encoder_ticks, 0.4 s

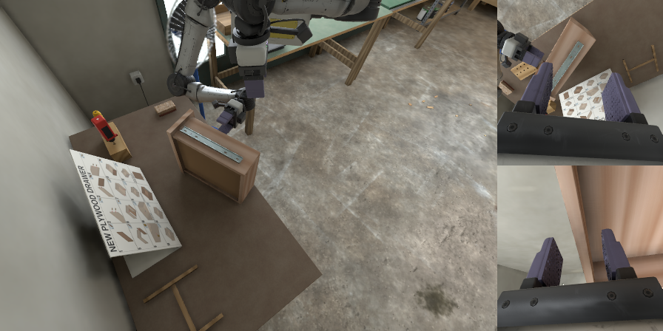R joints 19 26 -64 120 -63 -98 -15, 441 -151 1044, 89 -46 -1, -2 -3 -100, 50. L joints 113 -3 -94 54 106 -107 -36, 579 -42 1361, 1 17 -99, 100 -5 0, 62. Torso joints 466. Base. Camera 1019 -53 1700, -53 1 -85, -5 100 5
2260,2340,1321,3414,1336,937,1873,50,3335,2015,976,2663,3256,829,1637,62,466,0,0,2048

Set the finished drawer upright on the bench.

2273,2351,1343,3399,1364,961,1889,50,3335,2015,976,2663,3256,829,1637,62,466,0,0,2048
